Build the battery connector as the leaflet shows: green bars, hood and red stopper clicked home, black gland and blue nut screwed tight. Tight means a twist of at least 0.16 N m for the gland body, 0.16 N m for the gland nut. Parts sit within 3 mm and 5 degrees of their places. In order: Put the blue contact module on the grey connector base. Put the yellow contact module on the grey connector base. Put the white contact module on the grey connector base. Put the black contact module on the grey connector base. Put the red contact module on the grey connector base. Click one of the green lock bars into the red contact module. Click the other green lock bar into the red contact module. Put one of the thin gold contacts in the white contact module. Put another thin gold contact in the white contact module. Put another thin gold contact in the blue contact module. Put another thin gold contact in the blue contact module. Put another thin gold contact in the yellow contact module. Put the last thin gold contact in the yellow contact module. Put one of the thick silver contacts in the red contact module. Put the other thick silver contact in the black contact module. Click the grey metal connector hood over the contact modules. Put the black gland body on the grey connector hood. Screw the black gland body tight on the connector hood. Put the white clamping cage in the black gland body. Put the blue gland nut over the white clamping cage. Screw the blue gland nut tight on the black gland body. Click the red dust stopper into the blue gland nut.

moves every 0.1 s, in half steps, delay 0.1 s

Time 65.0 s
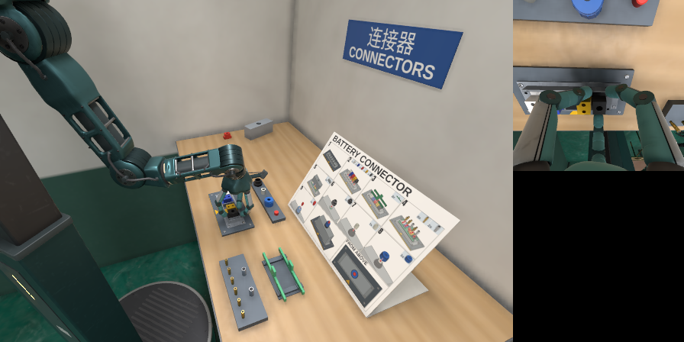C535 R482651408496600496486495401041t500480651i518511652m461522653e415597393

Rt500504502
hold
R497502499i499500500
R497492499t500501498
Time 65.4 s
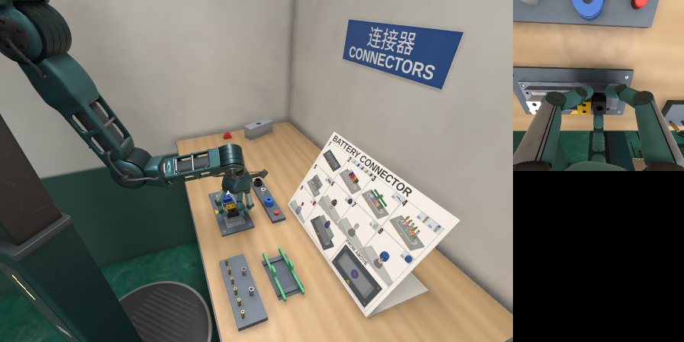C535 R482650408497600496486495401039t500482654i518510652m462522652e416597393

R496478497t500498498
R497462499t500495498
R500456500t500498499
R500470500
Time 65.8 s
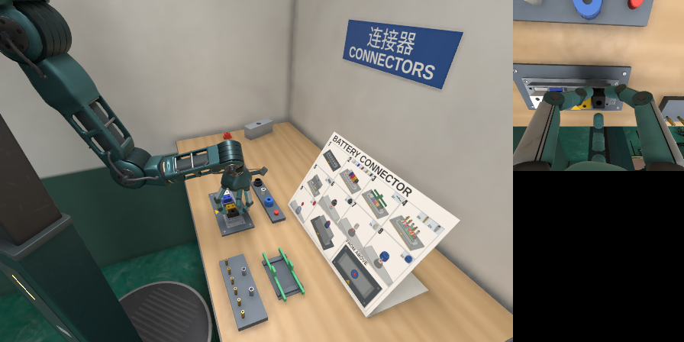C535 R481646408496600496486495401040t500480652i517510652m461522652e416597392

R500488500t500502500
Rt500501501
hold
hold
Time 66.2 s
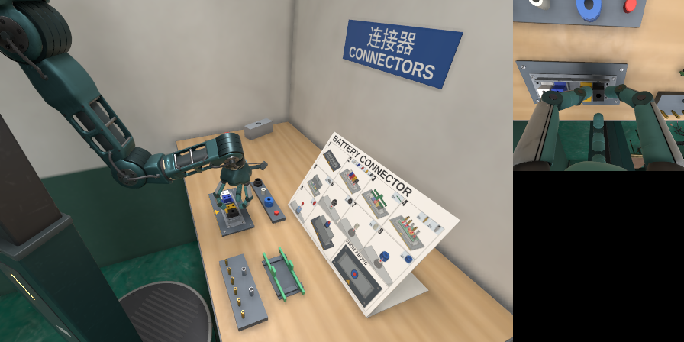C535 R481642408496600495486495401039t500480652i517510652m461522652e416597392

B508500494
B521500483
B536499470
B548498460
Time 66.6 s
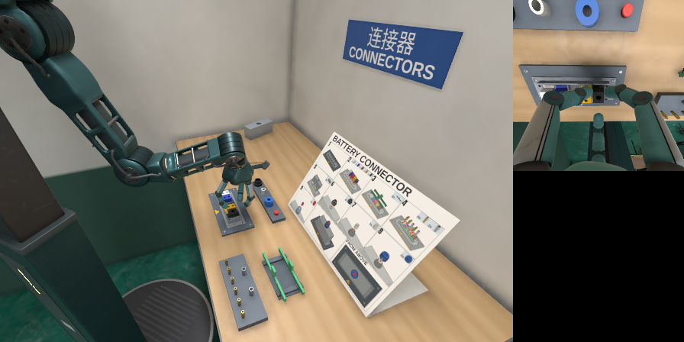C535 R484642409496600496483496402039t500480653i517510652m461522652e418597395

R505504506 B557498455
B562497452
B561497452
B556498455
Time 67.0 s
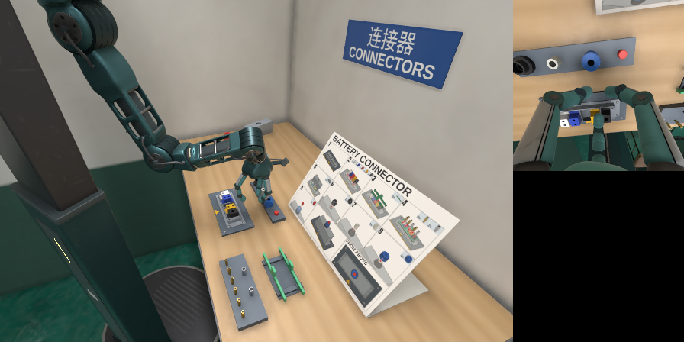C535 R500642416495600496470495405039t500480653i517510652m461522652e431597410

B547498464
B535499472
B520499484
R496498497
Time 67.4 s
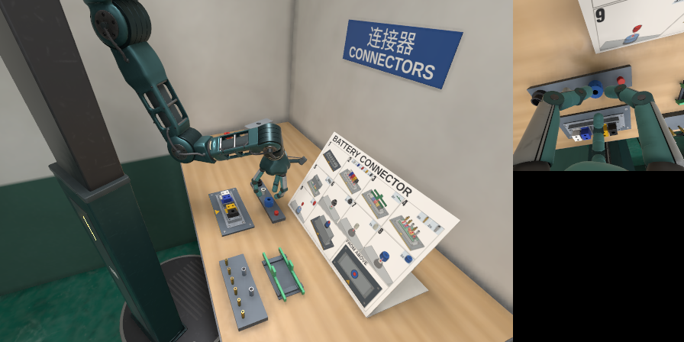C535 R512643421495600496461495408039t500480653i517510652m461522652e444597422

hold
hold
hold
hold
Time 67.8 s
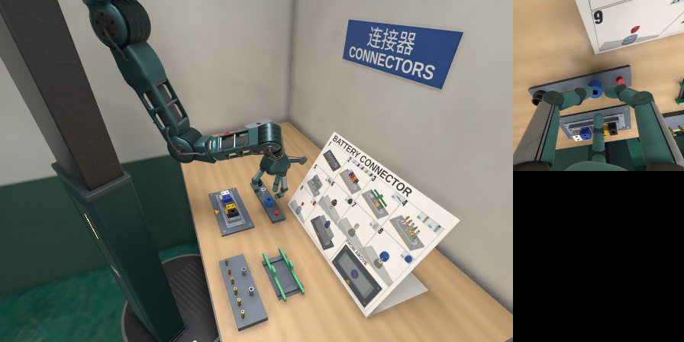C535 R511642420495600497460495408039t500480653i517510652m461522652e445597423

hold
hold
hold
R488494526500498500500
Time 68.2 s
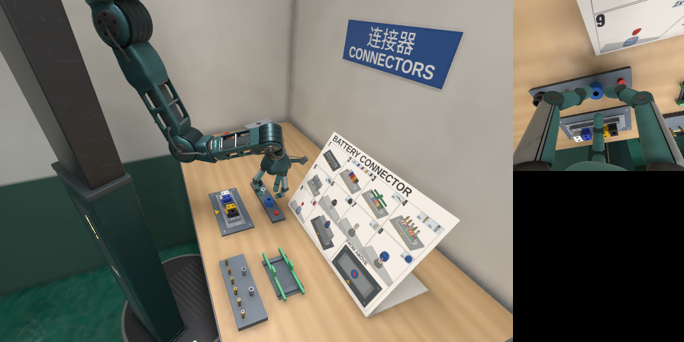C535 R512642421495600497460495408039t500480653i517510652m461522652e445597423

R477492559500496500500
R465494594502494499500
R458496613502494499500
R455498621502492499500
